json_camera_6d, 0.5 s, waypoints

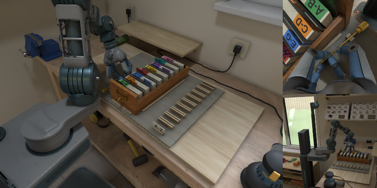R -90 -70 932, 29 88 37, -66 -9 74, 2, tips 0 -16 156, 37 0 157, 0 6 155, -37 0 157. Base. Camera 604, 2 -76 -65
{"arm": {"position": [-0.090, -0.070, 0.932], "rotation": [-0.690, 0.461, -0.558, -0.664, -0.095, 0.742], "gripper": 0.002, "thumb": [0.000, -0.016, 0.156], "index": [0.037, 0.000, 0.157], "middle": [0.000, 0.006, 0.155], "ring": [-0.037, 0.000, 0.157]}, "base": [0.000, 0.000, 0.000]}

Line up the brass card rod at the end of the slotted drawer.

{"arm": {"position": [-0.089, -0.090, 0.915], "rotation": [-0.689, 0.463, -0.557, -0.667, -0.106, 0.738], "gripper": 0.000, "thumb": [0.000, -0.006, 0.152], "index": [0.038, 0.000, 0.158], "middle": [0.000, 0.006, 0.155], "ring": [-0.036, 0.000, 0.157]}, "base": [0.000, 0.000, 0.001]}
